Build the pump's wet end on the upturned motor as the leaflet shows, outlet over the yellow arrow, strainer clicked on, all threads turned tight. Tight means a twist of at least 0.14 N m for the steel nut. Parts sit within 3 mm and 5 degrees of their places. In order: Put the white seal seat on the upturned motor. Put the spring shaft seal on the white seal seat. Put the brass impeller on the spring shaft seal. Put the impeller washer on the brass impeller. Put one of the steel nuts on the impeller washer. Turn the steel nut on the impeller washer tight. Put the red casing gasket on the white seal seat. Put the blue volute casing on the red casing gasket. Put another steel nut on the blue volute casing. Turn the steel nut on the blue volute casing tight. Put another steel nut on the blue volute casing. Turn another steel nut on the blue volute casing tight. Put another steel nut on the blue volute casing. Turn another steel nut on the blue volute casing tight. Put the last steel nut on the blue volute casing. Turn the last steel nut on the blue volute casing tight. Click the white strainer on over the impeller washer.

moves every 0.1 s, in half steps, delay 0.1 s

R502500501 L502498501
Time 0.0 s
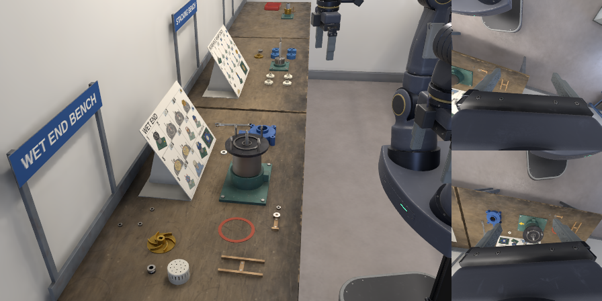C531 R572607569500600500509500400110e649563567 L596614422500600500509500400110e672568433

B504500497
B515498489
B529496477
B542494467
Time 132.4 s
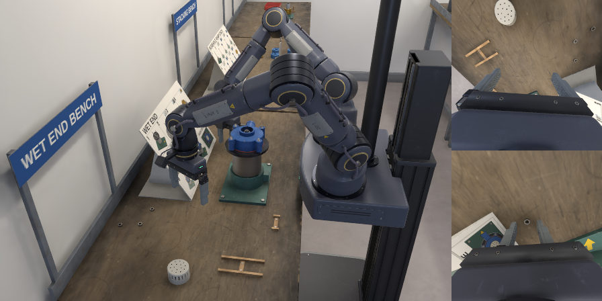C531 R493716620500600500583500444042e543601642 L468679487500600500427500568110e533584459

R503510500
R503510500
R503510500
R501510498
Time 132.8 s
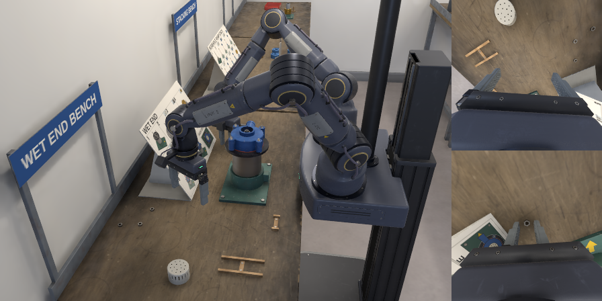C531 R493718620500600500583500444030e542602642 L468679487500600500427500568110e533584459

R501512498
R501510498
R502508501
hold
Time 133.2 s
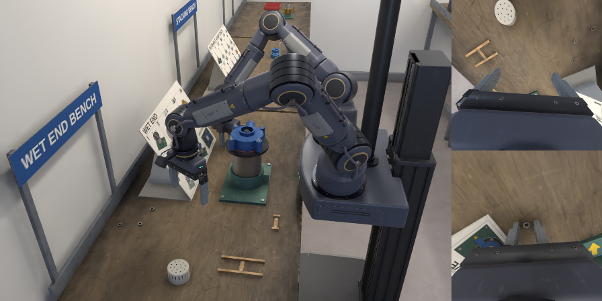C531 R493721619500600500583500444030e540603642 L468679487500600500427500568110e533584459

hold
hold
R503500500499500502479
hold
R502498501500500500500
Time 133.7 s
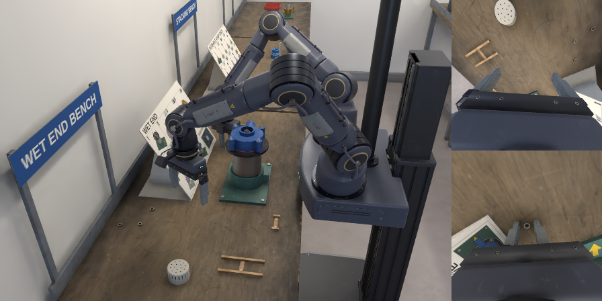C531 R493721620500600500583500444030e540604642 L468679487500600500427500568110e533584459

hold
R501498498
hold
R501488498500498500500
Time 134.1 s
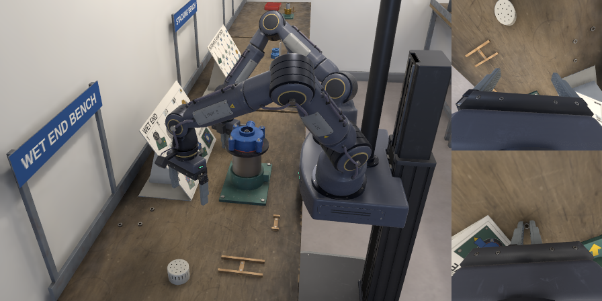C531 R493721620500600500583500444012e540604642 L468679487500600500427500568110e533584459

R500464497500494500500
R499442489500480500500
R499430479500458500500
R495420468500438500500
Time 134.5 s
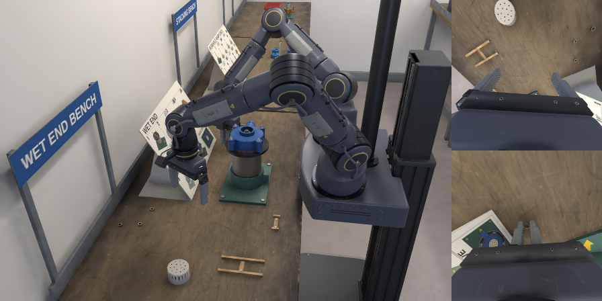C531 R493715619500600500586500450012e543600642 L468679487500600500427500568110e533584459

R493410455500422500500
R493406442500414500500
R495406437500410500500e516482493
R498412433500412500500e509488492
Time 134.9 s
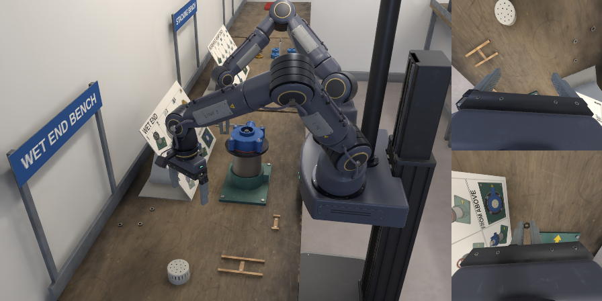C531 R491696609500600500600500501012e549593640 L468679487500600500427500568110e533584459

R500414430500412500500
R505416424500410500500
R511422424500412500500
R518428422498414499500
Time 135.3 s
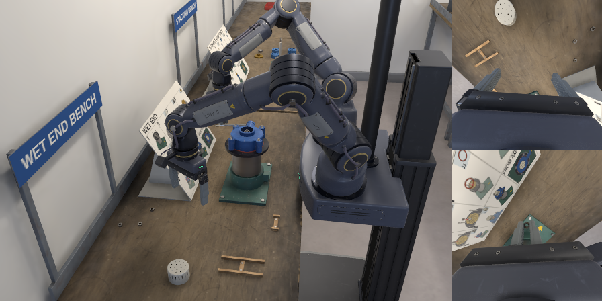C531 R491678595500600500579500561012e550590638 L468679487500600500427500568110e533584459

R528440422498418499500
R536454428500426500500
R541470441500438500500
R538484456500452500500e493502496
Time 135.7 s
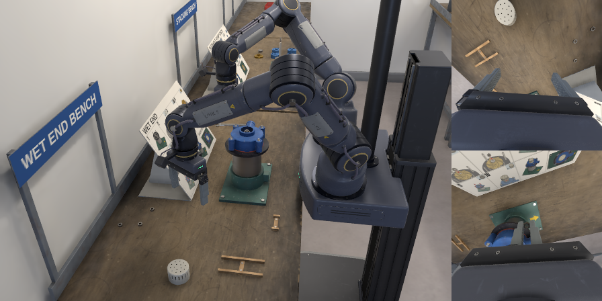C531 R496665579500600500531500595012e549588634 L468679486500600500427500568110e533584459

R533494473500466500500
R523498485498480499500
R511498493498490499500
hold
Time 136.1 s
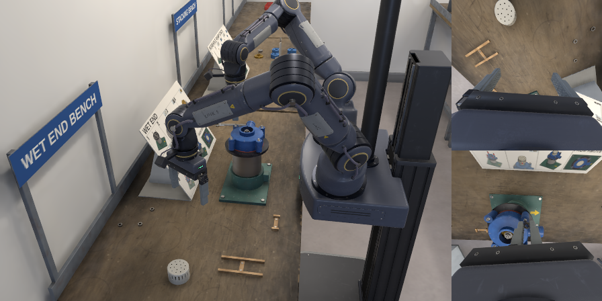C531 R503663572500600500504500600012e549588633 L468679486500600500427500568110e533584459

hold
hold
R503502500500482500500
R503504500500462500500
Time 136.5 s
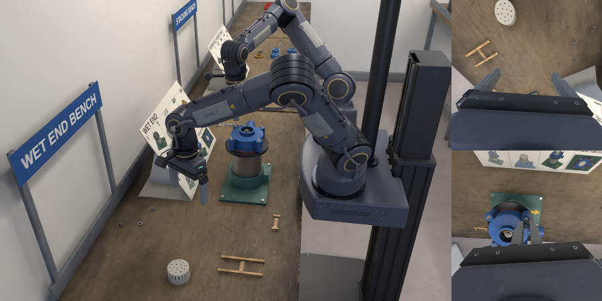C531 R503663571500600500503500600012e549588633 L468679486500600500427500568110e533584459

R503506500500442500500
R503506500500430503500
R501506498499432502500
R501506498500444500500
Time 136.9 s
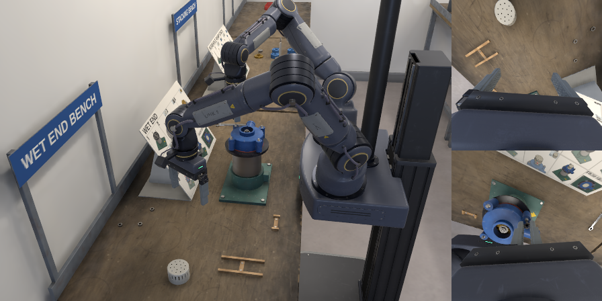C531 R503665571500600500465500594012e547591635 L468679486500600500427500568110e533584459

R501508498500464500500
R503510500500480500500
R503512500
R503512500
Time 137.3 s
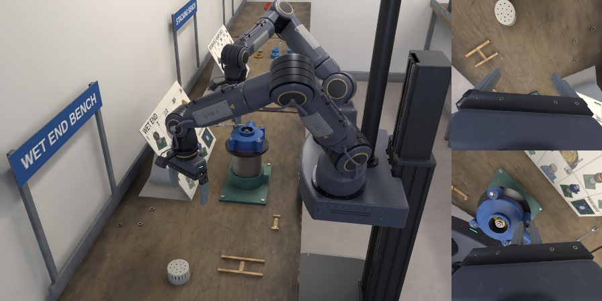C531 R503666571500600500439500579012e544594636 L468679486500600500427500568110e533584459

R502508501
hold
hold
R502502501500548500500e504492495
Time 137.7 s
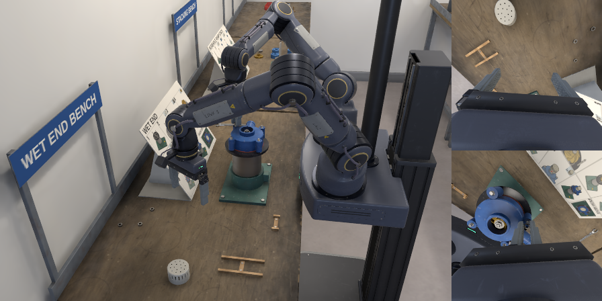C531 R503668571500600500438500579012e544595636 L468679486500600500427500568110e533584459

R502502501500596500500
R504502501500618500500
R507500498502622501500
R507500498500622500500
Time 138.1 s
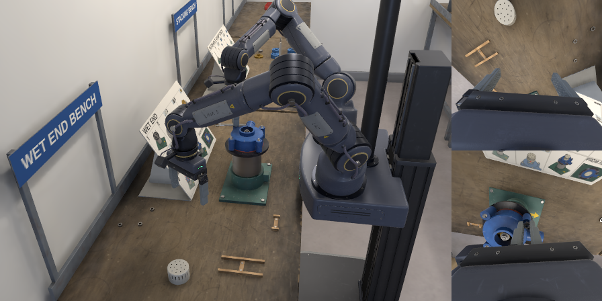C531 R503668571500600500499500600012e546591634 L468679487500600500427500568110e532584459

R506500499498624499500e513476477
R506498499498622499500
R506498499500620497500
R506498499501622498500
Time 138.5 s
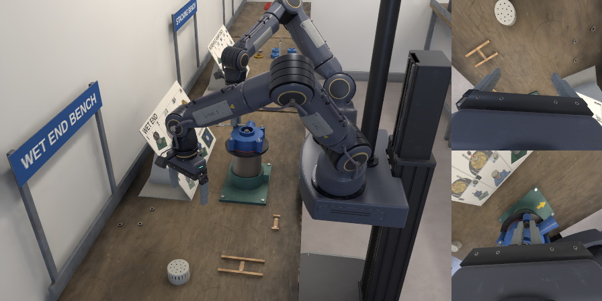C531 R503668571499600500577501564012e550584629 L468679486500600500427500568110e533584459

R506498499500622500500
R506498499500624500500
R506498499498622499500
R506498499498622499500e509488479
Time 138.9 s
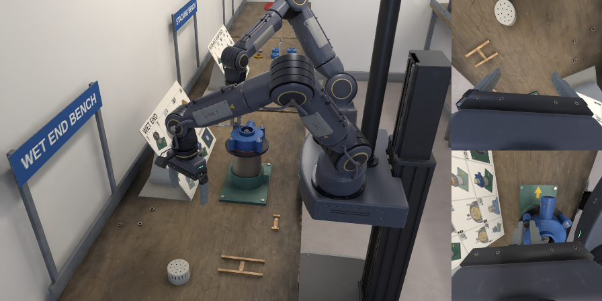C531 R502668571499600500598501481012e553579623 L468679486500600500427500568110e533584459

R506498499498622499500
R506498499498624499500
R506498499498620499500
R507498498500622497500
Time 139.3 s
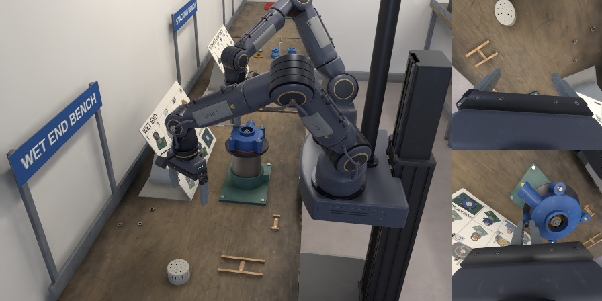C531 R502668571499600500549500413012e556576618 L468679486500600500427500568110e533584459

R507498498500622497500
R507498498498622499500
R507498498500624500500
R507498498500622500500
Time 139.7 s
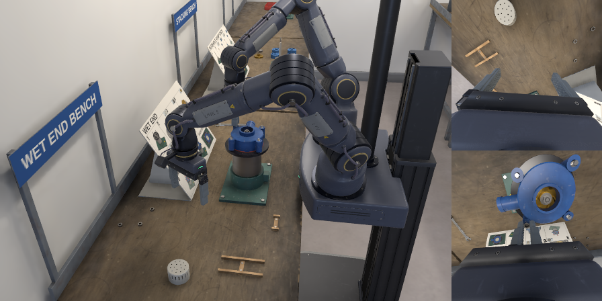C531 R502668571499600500464500407012e558573613 L468679487500600500427500568110e533584459

R507498498498624499500e507492482
R507498498498620499500
R507498498498622499500
R507498498500624500500
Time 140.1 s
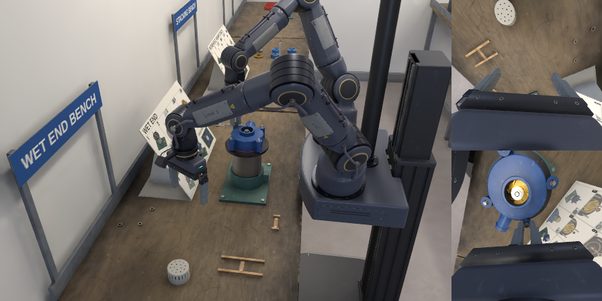C531 R502668571500600500405500469012e560571608 L468679487500600500427500568110e533584459

R507498498500612500500
R507498498497572500500
hold
R507498498500506500500
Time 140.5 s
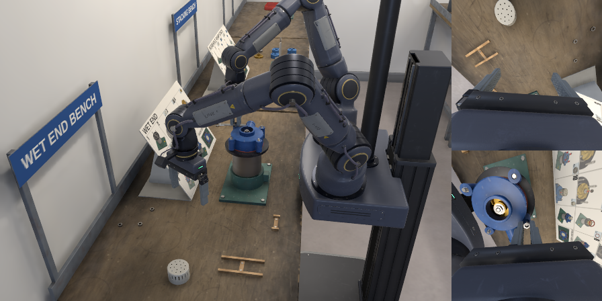C531 R503668571499600500405499532012e562570604 L468679486500600500427500568110e533584459

hold
hold
R503498500500500500500
hold
hold
hold
R502498501
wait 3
R502498501500500500510
R502498501500500500509
hold
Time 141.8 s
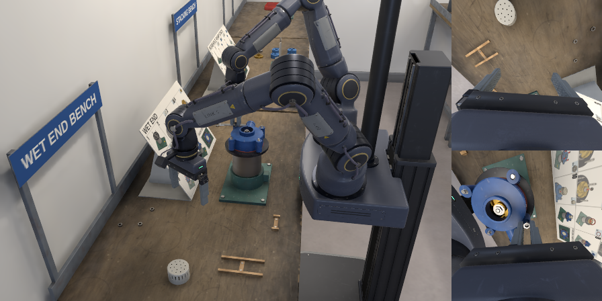C531 R503668571499600500406499533012e562570604 L468679486500600500427500568110e533584459

hold
hold
R506500499498470499500
R506498499498422499500
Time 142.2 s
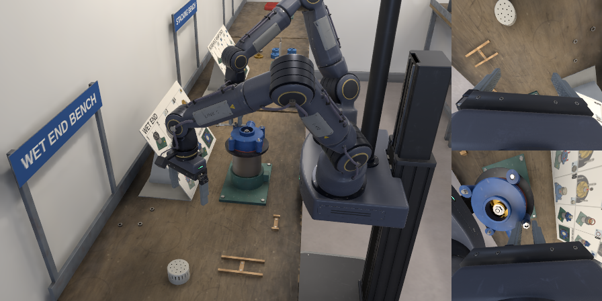C531 R502668571499600500405499532021e562570604 L468679486500600500427500568110e533584459

R506498499500390500500
R503498500500380500500
R503498500500380500500
R502498501500378500500
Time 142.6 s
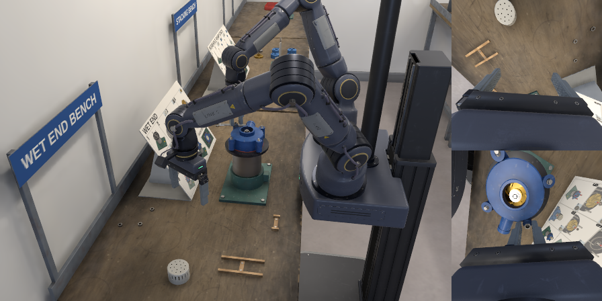C531 R503668571500600500410500456021e561571607 L468679486500600500427500568110e533584459

R502498501500380500500
R503500500500380500500
R503500500500380500500
R503500500500380500500e486516527
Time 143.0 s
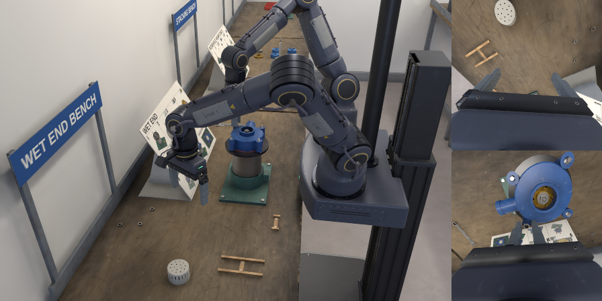C531 R503668571500600500475500403021e559573612 L468679486500600500427500568110e533584459

R502498501500378500500
R502498501500380500500
R503498500500380500500
R504500501500382500500
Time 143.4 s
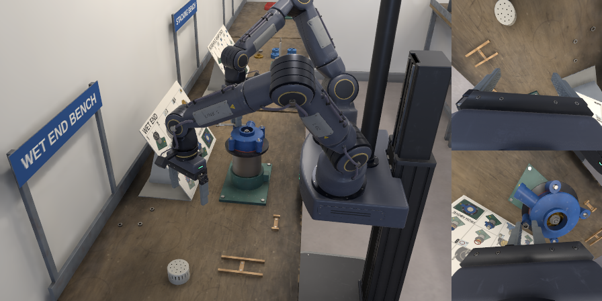C531 R503668571500600500559500419021e556576618 L468679486500600500427500568110e533584459

R503500503500380500500
R502500501500380500500
R502498501500380500500e483522527
R503498500500380500500
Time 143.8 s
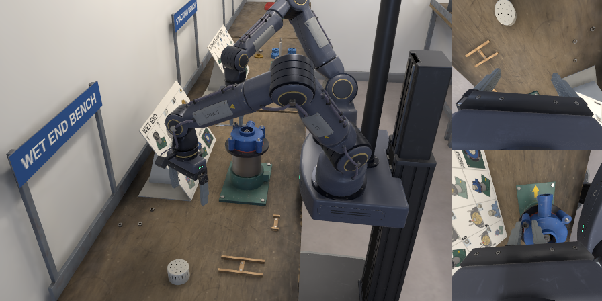C531 R503668571500600500600500494021e554579622 L468679486500600500427500568110e533584459

R502500501500382500500
R503500500499380502500
R502500501499380502500
R502498501500382500500
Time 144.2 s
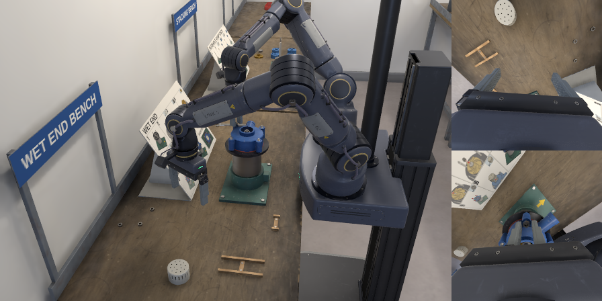C531 R503668571500600500570500572021e551584627 L468679486500600500427500568110e533584459

R503498500500378500500e477532528
R503500500500382500488
R503500503500410500500
R502500501500458500500
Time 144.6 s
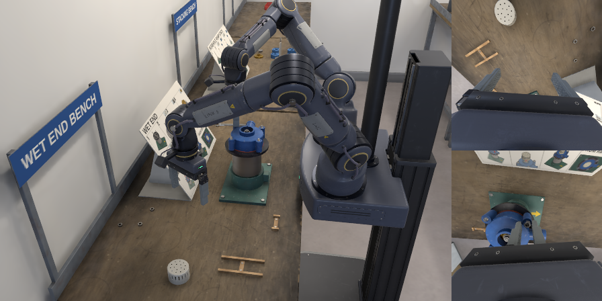C531 R503668571500600500492500600021e547589633 L468679487500600500427500568110e533584459

hold
hold
hold
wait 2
R503498497499550502500
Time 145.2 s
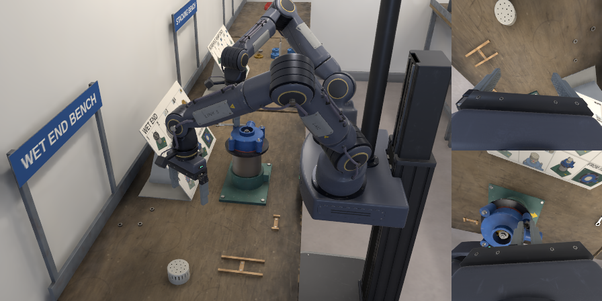C531 R503668571500600500481500598012e546591634 L468679487500600500427500568110e533584459

R503498497499598502500
R504498498500618500500
R503498500500620500500
R503500500500622500500e513478477
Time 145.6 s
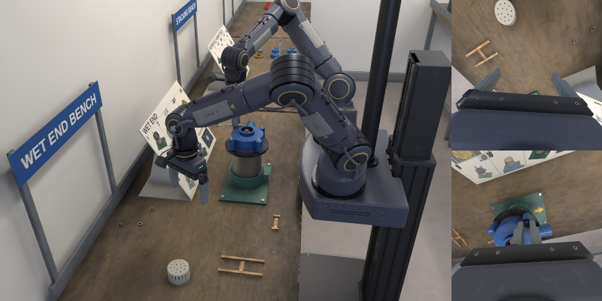C531 R503668571500600500546500589012e549586630 L468679486500600500427500568110e533584459

R503500500500618500500
R504500501500620500500
R504500501500620500500
R506500502500620500500
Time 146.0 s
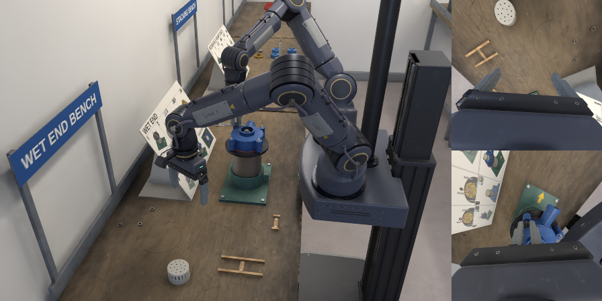C531 R503668571499600500598501522012e552581625 L468679486500600500427500568110e533584459

R506500502500618500500
R506500502500620497500
R509500502500620497500e508488481
R509500502500620497500e507490482
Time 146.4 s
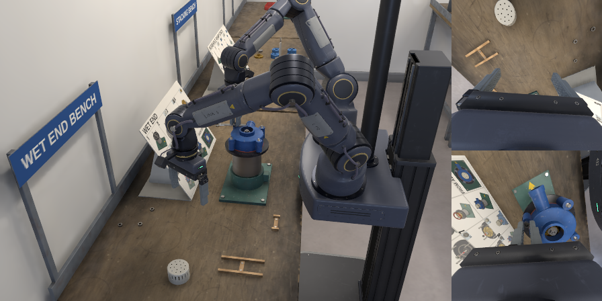C531 R502668571499600500580500439012e555577620 L468679486500600500427500568110e533584459

R509500502500620497500e509488479
R510500500500622497500e509488476
R510500500501620498500e509488476
R511500499500618497500e508490478
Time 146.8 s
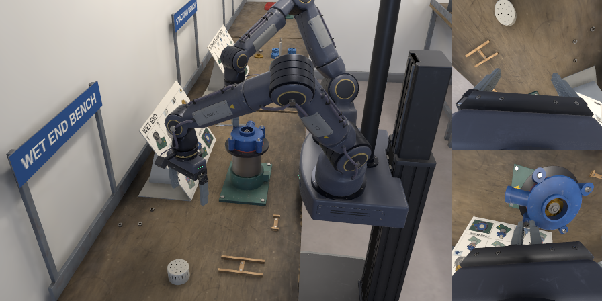C531 R502668571499600500504500400012e557574615 L468679486500600500427500568110e533584459

R510500498498618499500
R510500498498620499500
R510500498498620499500
R510500498498620496500
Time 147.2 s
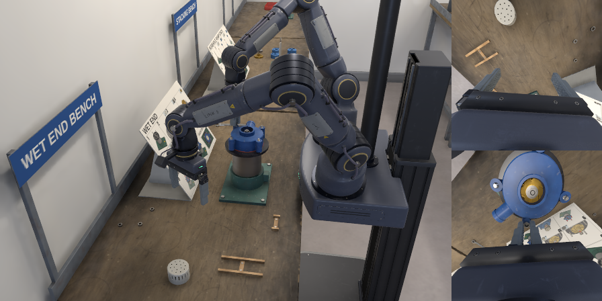C531 R502668571498600500426499432012e560572610 L468679487500600500427500568110e533584459

R508500496497620497500
R508500496498620499500
R507500495498610499509
R507500495498572499500
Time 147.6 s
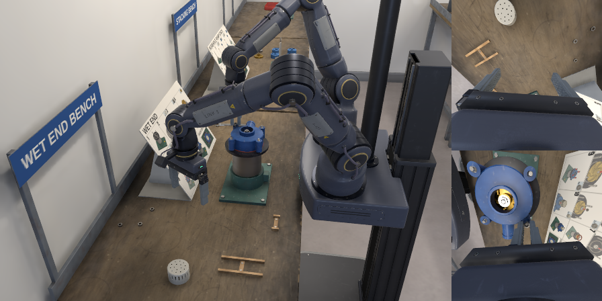C531 R503668571499600500401499512012e562570605 L468679487500600500427500568110e533584459

hold
hold
hold
hold
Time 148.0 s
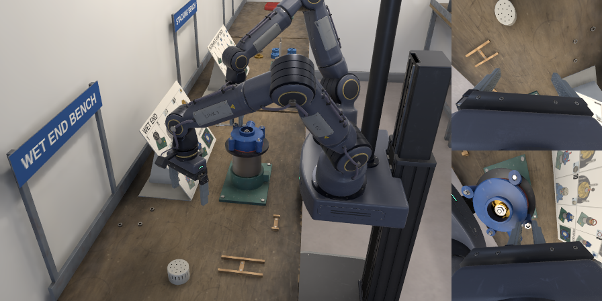C531 R503668571500600500406500533021e563570603 L468679486500600500427500568110e533584459

hold
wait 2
R502498501500452500500
R502498501500404500500
R503498503500384500500e486510530
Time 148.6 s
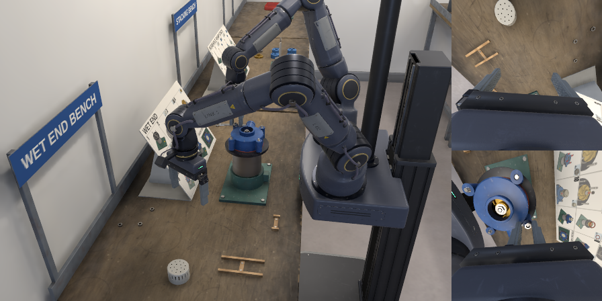C531 R503668570500600500402500520021e562570604 L468679486500600500427500568110e533584459

R503498503500380500500
R502500501500378500500
R503500500500378500500
R503498500500380500500
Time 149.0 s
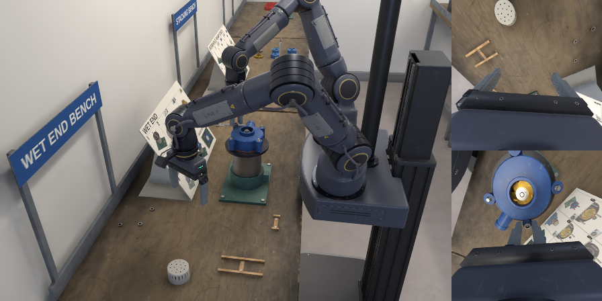C531 R503668571500600500421500439021e560572609 L468679486500600500427500568110e533584459

R503498503500380500500
R502500501500380500500
R502500501500382500500
R502500501500382500500
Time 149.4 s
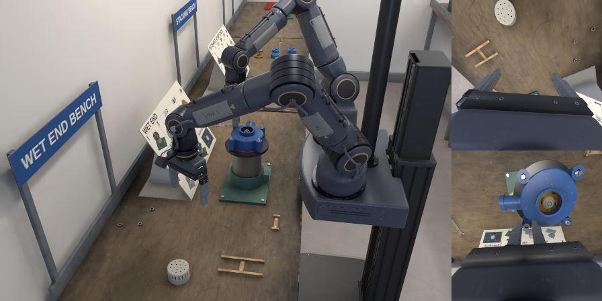C531 R503668571500600500496500400021e558574614 L468679486500600500427500568110e533584459

R502498501500380500500e486518527
R503498500500380500500
R504500501500380500500
R503500500500378500500
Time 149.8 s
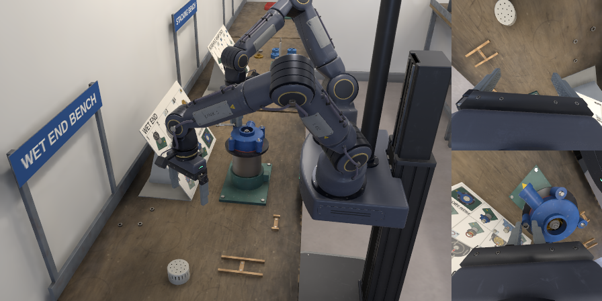C531 R503668571500600500573500432021e555577619 L468679486500600500427500568110e533584459

R502500501500382500500
R502498501500380500500
R502498501500378500500e481524529
R503498500499382502500
